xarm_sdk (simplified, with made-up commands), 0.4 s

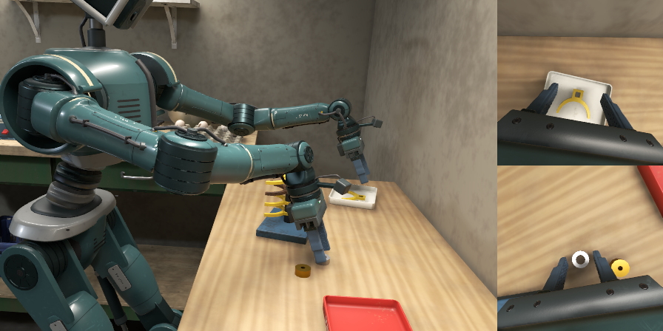R 560 -78 26, 35 -4 -94, -13 -99 0, 48. L 673 354 79, 42 -6 -90, -13 -99 0, 80. Base. Camera 539 -948 441, -16 95 -27, 98 17 4
right.set_servo_cartesian([560.1, -78.4, 26.1, -179.8, -20.6, -7.7])
right.set_gripper_position(369)
left.set_servo_cartesian([672.7, 354.1, 78.6, -179.9, -25.3, -7.7])
left.set_gripper_position(618)
base.move(0.0, 0.0, 0.0)

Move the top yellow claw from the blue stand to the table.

right.set_servo_cartesian([558.1, -75.6, 113.3, -179.7, -20.5, -7.7])
left.set_servo_cartesian([672.5, 354.1, 78.7, -179.9, -25.4, -7.7])
base.move(-0.2, -0.1, 0.0)
